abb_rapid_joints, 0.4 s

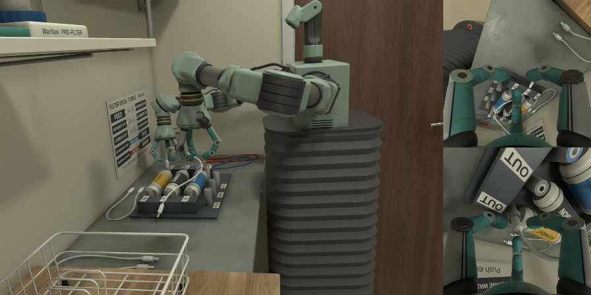R joints 74 23 -69 68 119 -107 -19, 598 -109 97, -5 28 -96, -7 96 28, 33, tips 0 -24 133, 21 12 133, -21 12 132. L joints 113 69 -98 114 -120 122 58, 407 376 254, 0 0 -100, 57 82 0, 32, tips 0 24 133, 21 -12 133, -21 -12 133. Torso joints 444. Base. Camera 269 1345 552, 7 -96 -27, -100 -5 -6
T_ROB_R: MoveAbsJ [73.5,23.3,-69.0,67.9,118.7,-107.2,-18.9], vmax, fine, tool0;
T_ROB_R: g_MoveTo 33.1;
T_ROB_R: Set_thumb [0.0,-24.4,132.6];
T_ROB_R: Set_index [21.4,12.3,132.8];
T_ROB_R: Set_middle [-21.1,12.4,132.3];
T_ROB_L: MoveAbsJ [112.6,69.2,-98.3,113.9,-119.7,122.1,58.1], vmax, fine, tool0;
T_ROB_L: g_MoveTo 32.5;
T_ROB_L: Set_thumb [0.0,24.0,132.8];
T_ROB_L: Set_index [21.3,-12.1,133.0];
T_ROB_L: Set_middle [-20.8,-12.4,132.5];
Set_torso [444.3];
Set_base [0.0,0.0,0.0];

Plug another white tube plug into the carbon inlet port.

T_ROB_R: MoveAbsJ [71.7,28.4,-61.8,62.6,128.0,-107.4,-29.4], vmax, fine, tool0;
T_ROB_R: Set_thumb [0.0,-24.9,132.8];
T_ROB_R: Set_index [21.7,12.6,132.9];
T_ROB_R: Set_middle [-21.0,12.5,132.2];
T_ROB_L: Set_thumb [0.0,24.1,133.3];
T_ROB_L: Set_index [21.3,-12.2,132.9];
T_ROB_L: Set_middle [-21.2,-12.1,132.9];
